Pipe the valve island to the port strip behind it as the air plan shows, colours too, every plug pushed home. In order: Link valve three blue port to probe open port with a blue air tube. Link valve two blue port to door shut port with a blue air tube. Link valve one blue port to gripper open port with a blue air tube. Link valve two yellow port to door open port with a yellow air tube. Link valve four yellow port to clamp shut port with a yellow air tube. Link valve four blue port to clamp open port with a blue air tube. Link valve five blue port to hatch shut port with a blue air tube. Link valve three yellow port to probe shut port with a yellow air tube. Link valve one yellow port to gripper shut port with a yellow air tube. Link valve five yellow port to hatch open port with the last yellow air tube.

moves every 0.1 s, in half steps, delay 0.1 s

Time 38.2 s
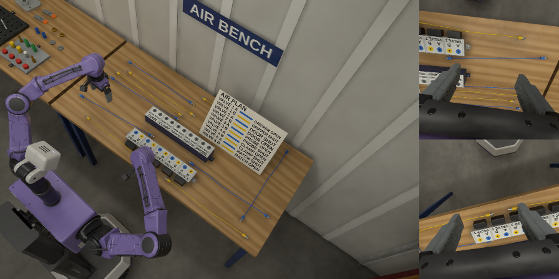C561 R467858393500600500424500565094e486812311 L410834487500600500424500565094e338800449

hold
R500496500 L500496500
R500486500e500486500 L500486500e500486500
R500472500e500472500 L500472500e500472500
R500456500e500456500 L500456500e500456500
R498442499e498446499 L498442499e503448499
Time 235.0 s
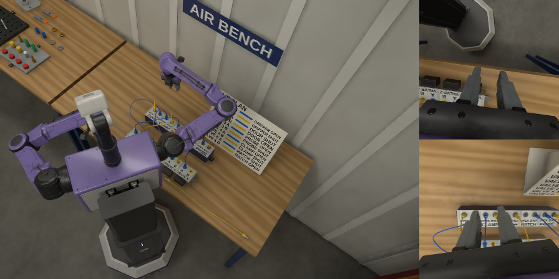C561 R493846513517598512590489459030e552807460 L407871441498599485422508562030e334840418

R452518513520502493500 L461516463483496515500
R476512506
hold
hold
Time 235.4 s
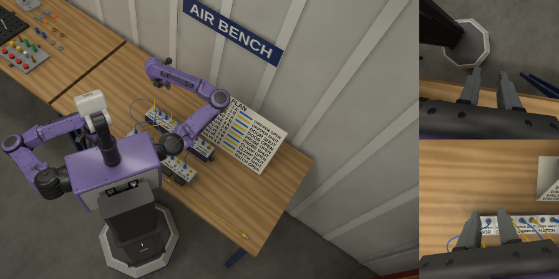C561 R483849516523594525589490456030e546804466 L399874434489596474420508560030e330838415

hold
hold
hold
hold
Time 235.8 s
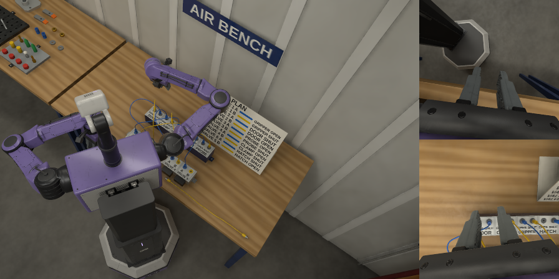C561 R483850516523594525589490456030e546804466 L399874434489596473420507559030e330838415

L500502500
hold
hold
B499500498
B497500490
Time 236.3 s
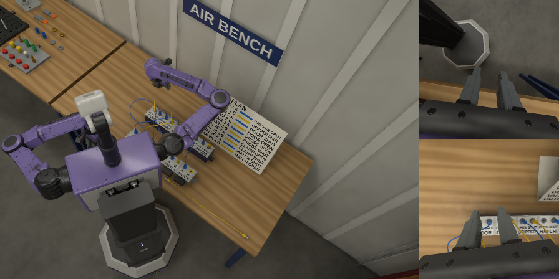C561 R483850516523594525589490456030e546804466 L399874434489596473420507560030e330838415

B494500479
R503498497 B490500467
B487501457
R506498496 B484501447
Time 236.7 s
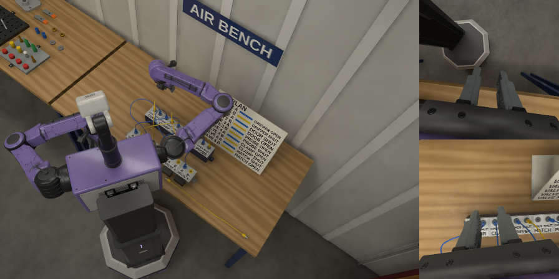C561 R491850512524594524587490451030e551804459 L403874434488596474423508564030e333838418

L503498497500502500500 B482501439
L501500498 B479501432
R501500498 B477502426
R501500496500502500500 L501500498 B476502421
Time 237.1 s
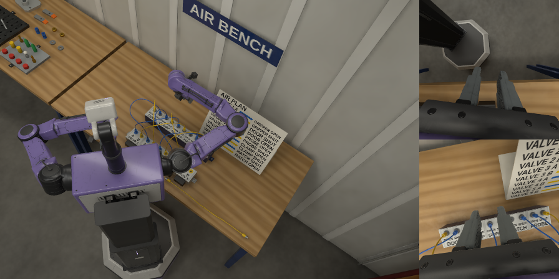C561 R516850495528594520577490437030e566804432 L416874433483596476435508576030e344838430

B475502419
B474502418
B474502417
R498498499 B475502419
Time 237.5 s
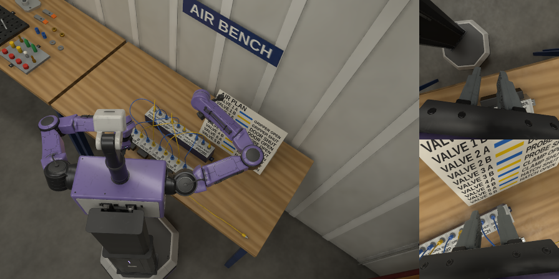C561 R545850465532594512560490421030e579804392 L433874428478596481455508589030e363838442

B477502423
B478502428
B480502433
B482501441
